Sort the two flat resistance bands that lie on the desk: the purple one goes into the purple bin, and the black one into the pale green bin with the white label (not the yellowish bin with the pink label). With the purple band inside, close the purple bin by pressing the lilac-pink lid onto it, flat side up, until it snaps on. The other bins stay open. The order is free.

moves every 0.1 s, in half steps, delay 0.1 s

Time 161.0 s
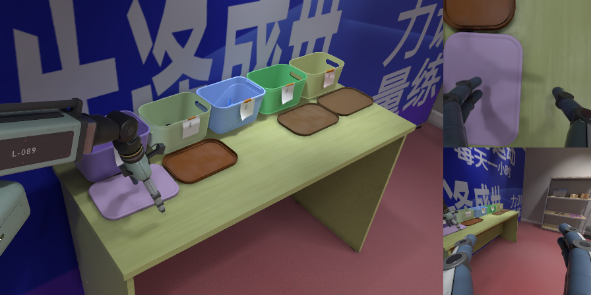C536 R523627275546507588588490454126t500425646i512574647m488574647e473618232 L464692456520596517557502418126t500581640i512420642m488421643e437625427

Lt500514490i500485490m500484489
hold
Lt500505495
hold
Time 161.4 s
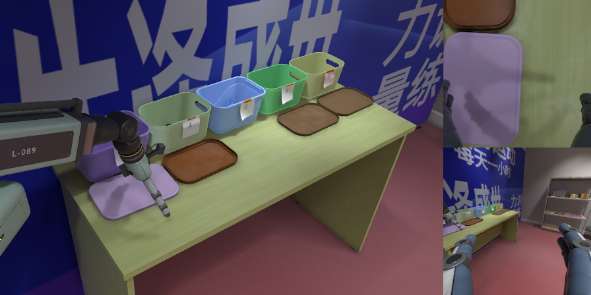C536 R523627275546507588588490454126t500425646i512574647m488574647e473618232 L464692456520596517557502418126t500601627i512398629m488399629e437625427

L501500498m500499499
L500510500
L498522499500502500500
L497536500
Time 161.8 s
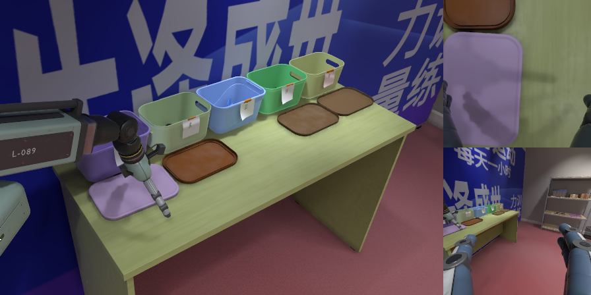C536 R523627275546507588588490454126t500425646i512574647m488574647e473618232 L464693456520596517557502418126t500602626i512398629m488399629e437626428

L496546499500504500500
L496548499
L497544497
L505528491500502500500
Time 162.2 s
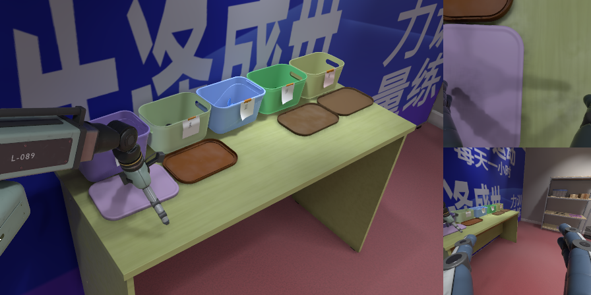C536 R523627275546507588588490454126t500425646i512574647m488574647e473618232 L463701456521596516556502417126t500602626i512398629m488399629e437631428

L513514482
L524504468
L530502457
L531502456m500499499
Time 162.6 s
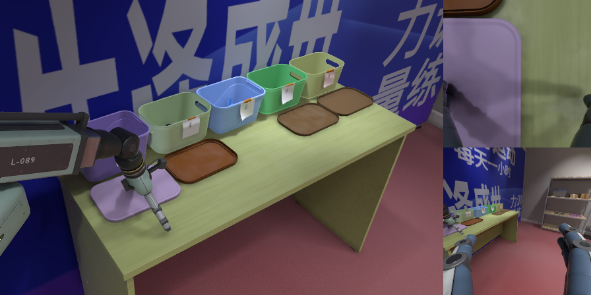C536 R523627275546507588588490454126t500425646i512574647m488574647e473618232 L465702453520596516555502417126t500602626i512398629m488398629e438633426

L526498462
L516488477497500500500
L504478495496500502500
L483476520491500511500
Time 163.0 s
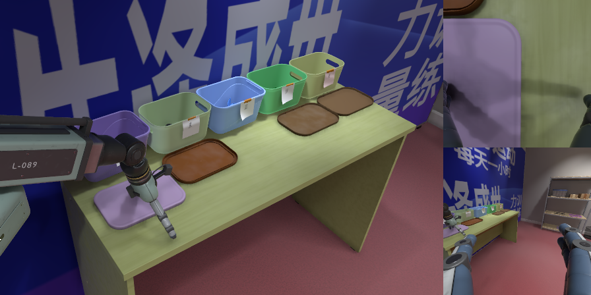C536 R523627275546507588588490454126t500425646i512574647m488574647e473618232 L469702448520597516555502417126t500602626i512398629m488398629e441632422

L464482543485500518500
L449490559481500526500
L443498565479500529500
L449498559481500526500
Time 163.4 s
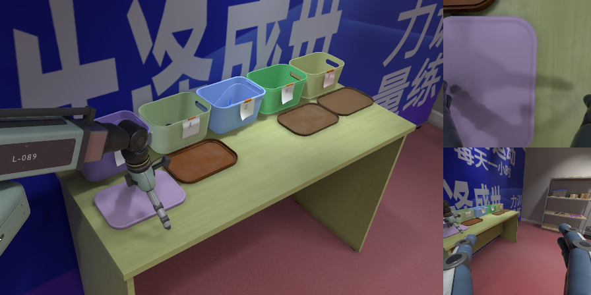C536 R523627275546507588588490454126t500425646i512574647m488574647e473618232 L462700455509599508555501417126t500602626i512398629m488398629e442630432

L460500545485498521500
L474498528
hold
L495498506497500503500
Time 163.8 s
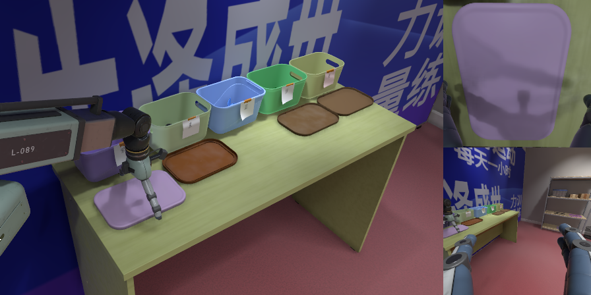C536 R523627275546507588588490454126t500425646i512574647m488574647e473618232 L457700461500600501556501417126t500602626i512398629m488398629e443630441

hold
hold
hold
hold
hold
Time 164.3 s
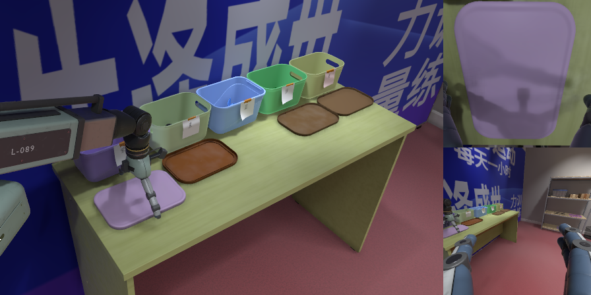C536 R523627275546507588588490454126t500425646i512574647m488574647e473618232 L457700461500600501556501417126t500602626i512398629m488398629e443630442

L500504500500498500500t500495504i500506503m500506503
L497512503500496500500
L496516505500492500500t500495504i500505503m500506503
L496518505500492500500t500499501m500501501
L497512503t500495503i500503502m500503502
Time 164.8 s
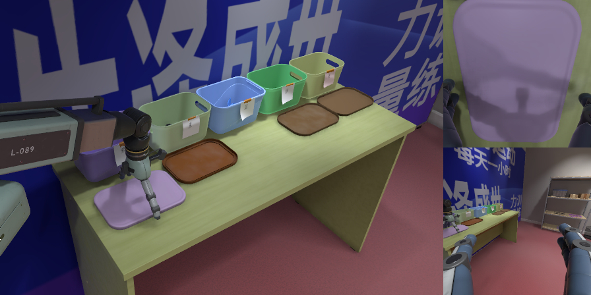C536 R523627275546507588588490454126t500425646i512574647m488574647e473618232 L457702462500600500558501419126t500597630i512404633m488406634e443632442

Lt500499501i500502501m500501501
Lt500496503i500504503m500504502
Lt500494504i500505503m500505503
Lt500500501i500499499m500498498
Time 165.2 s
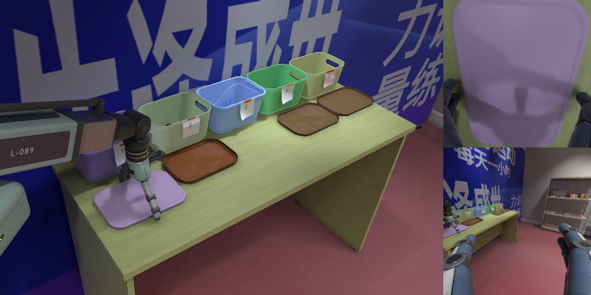C536 R523627275546507588588490454126t500425646i512574647m488574647e473618232 L456703462500600500559501419126t500593633i512408635m488410636e443633443

Lt500502499m500496498
Lt500498502i500506504m500504503
Lt500495504i500505503m500505503
Lm500504502
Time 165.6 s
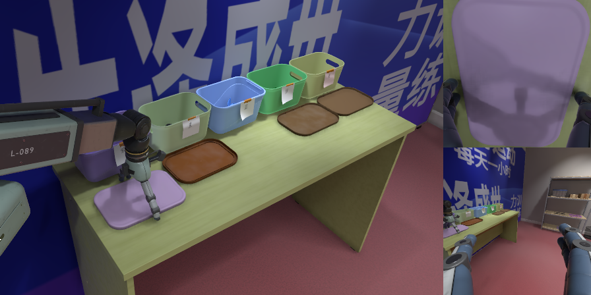C536 R523627275546507588588490454126t500425646i512574647m488574647e473618232 L456703462500600500559501419126t500591635i512411637m488411637e443633442

Lt500495504i500505504m500505504
Lt500494504i500503503m500503503
Lt500494504i500504503m500504503
Lt500497502i500502501m500502501
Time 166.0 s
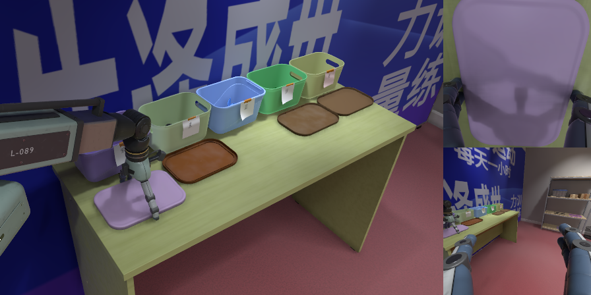C536 R523627275546507588588490454126t500425646i512574647m488574647e473618232 L456703462500600500559500419126t500587638i512414639m488414639e443632442

Lt500493503i500506502m500505502
Lt500488506i500509504m500509504
Lt500486506i500510504m500510504
hold
Lt500487506m500509504
L500498500i500510505
L503486497
L505468494
L508444491
L508420491
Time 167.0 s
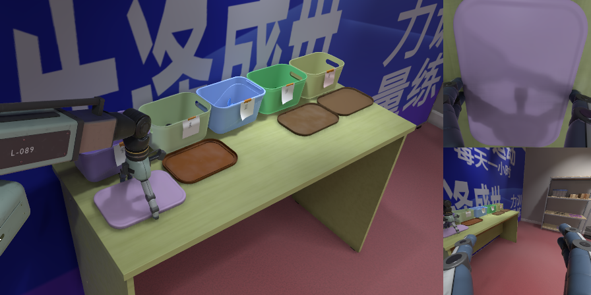C536 R523627275546507588588490454126t500425646i512574647m488574647e473618232 L457700462500600500559500419126t500587638i512414639m488414639e443630442

L505396494500498500500
L503376497
L501362498500496500500
L497358503
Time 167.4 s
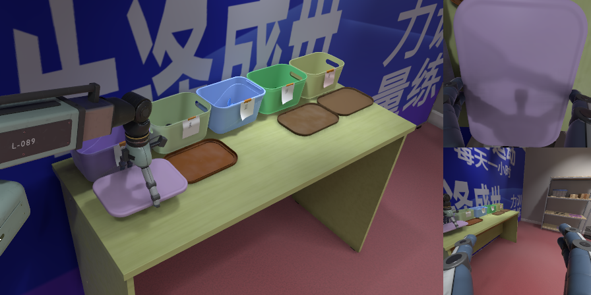C536 R523627275546507588588490454126t500425646i512574647m488574647e473618232 L458685461500600501560501420126t500587638i512414639m488414639e443616440

L480372525500496500500
L461394550
L439432579499496502500
L425466599
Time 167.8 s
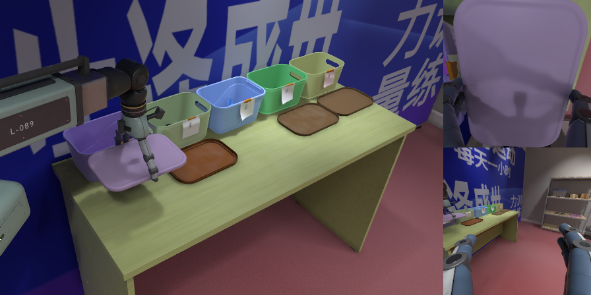C536 R523627275546507588588490454126t500425646i512574647m488574647e473618232 L455668463500600501561501421126t500587638i512414639m488414639e441604442

L417490613500496500500
L413502617
L413506615502496501500
L416508607
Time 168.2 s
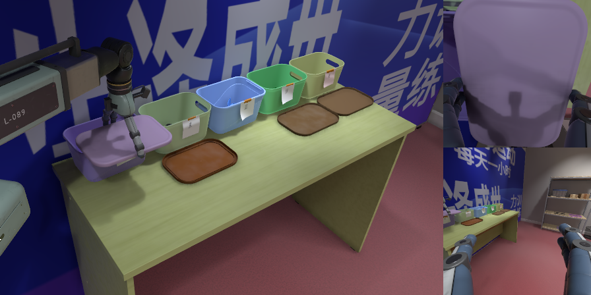C536 R523627275546507588588490454126t500425646i512574647m488574647e473618232 L442664482500600500562500422126t500587638i512414639m488414639e431602461

L430512590
L443518572
L458522554
L468524538
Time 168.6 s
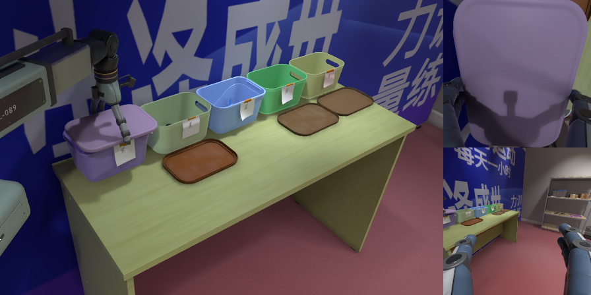C536 R523627275546507588588490454126t500425646i512574647m488574647e473618232 L432666496500600500563500423126t500587638i512414639m488414639e424604473

L480516525
hold
hold
hold
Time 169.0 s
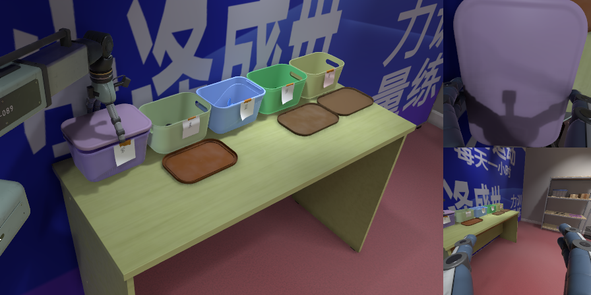C536 R523627275546507588588490454126t500425646i512574647m488574647e473618232 L428669500499600500563501423126t500587638i512414639m488414639e422606476

hold
L500506497500498500500t500486507i500512506m500512506
L500512497t500483508i500514506m500514506
L500518497
L500518497t500482508
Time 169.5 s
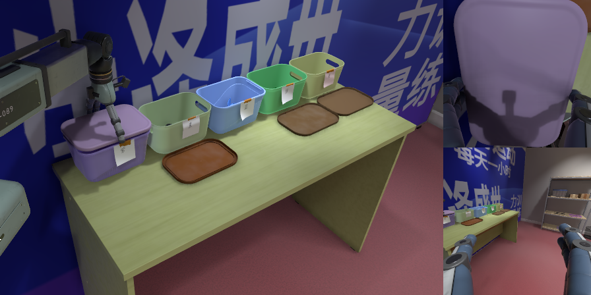C536 R523627275546507588588490454126t500425646i512574647m488574647e473618232 L428670500499600501564501423126t500586638i512415640m488415639e422607475

L501518498
L501516498
L501512498
hold
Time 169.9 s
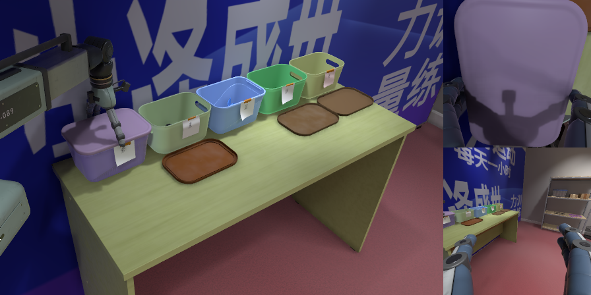C536 R523627275546507588588490454126t500425646i512574647m488574647e473618232 L428673500499600500564501423126t500587638i512415640m488415639e422610475

hold
hold
hold
hold
